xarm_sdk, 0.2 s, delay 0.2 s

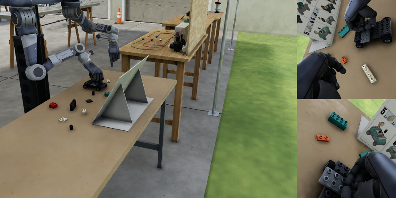R 371 40 37, 1 1 -100, 100 0 1, 0, tips 18 38 105, 19 56 105, 6 44 74, -10 40 66, -22 39 60. L 358 252 112, 0 0 -100, -54 84 0, 53, tips 15 0 124, 15 -93 125, 6 -43 74, -10 -40 66, -22 -39 60. Base. Camera 1329 -1401 684, -35 85 -40, 92 40 4
right.set_servo_cartesian([370.9, 40.0, 37.4, 179.3, -0.6, 89.8])
right.set_gripper_position(0)
right.move_thumb(18.1, 37.8, 104.6)
right.move_index(19.0, 55.5, 105.5)
right.move_middle(6.2, 43.5, 74.1)
right.move_ring(-10.0, 40.4, 65.9)
right.move_little(-21.7, 39.1, 59.8)
left.set_servo_cartesian([358.3, 252.4, 112.0, -179.7, 0.1, -147.4])
left.set_gripper_position(467)
left.move_thumb(14.7, -0.4, 124.4)
left.move_index(14.5, -92.8, 125.5)
left.move_middle(6.1, -43.4, 73.8)
left.move_ring(-10.1, -40.0, 65.8)
left.move_little(-21.5, -39.0, 59.5)
base.move(0.0, 0.0, 0.0)

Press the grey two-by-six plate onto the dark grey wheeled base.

right.set_servo_cartesian([368.8, 39.0, 17.1, 180.1, -0.1, 89.7])
right.move_thumb(18.1, 39.8, 104.3)
right.move_index(19.1, 55.8, 106.5)
right.move_middle(6.2, 43.5, 73.1)
right.move_ring(-10.0, 40.6, 65.8)
right.move_little(-20.6, 39.1, 58.8)
left.set_servo_cartesian([358.4, 252.1, 112.1, -179.8, 0.1, -147.4])
left.set_gripper_position(469)
left.move_thumb(14.7, -0.1, 124.3)
left.move_index(14.6, -93.0, 125.5)
left.move_middle(6.1, -43.2, 73.7)
left.move_ring(-10.2, -39.9, 65.8)
left.move_little(-21.0, -39.1, 59.2)
base.move(0.0, -0.2, 0.0)
